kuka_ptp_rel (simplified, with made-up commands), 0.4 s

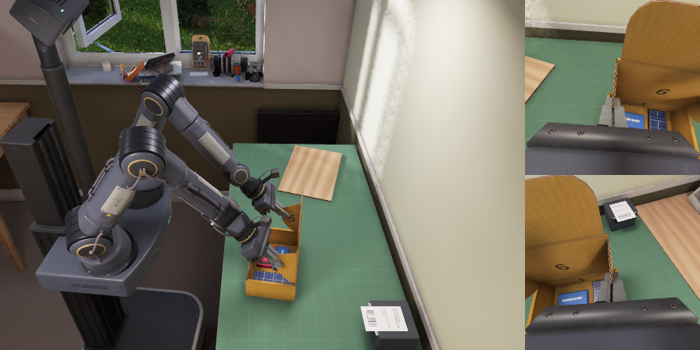R joints -23 38 -11 114 65 -28 -55, 563 -143 159, 70 -11 -71, -15 -99 0, 2. L joints -54 53 -42 107 65 -7 -37, 573 56 160, 70 4 -71, 5 -100 0, 2. Torso joints 564. Base. Camera 559 -904 1078, -5 78 -62, 100 8 2

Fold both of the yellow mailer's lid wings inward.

R: PTP_REL {A1 4.79, A2 7.02, A3 5.67, A4 9.96, A5 -29.41, A6 -25.38, A7 30.51}
R: GRIP(0.0)
L: PTP_REL {A1 13.25, A2 -0.15, A3 20.59, A4 10.17, A5 -24.73, A6 -35.32, A7 20.73}
L: GRIP(0.1)
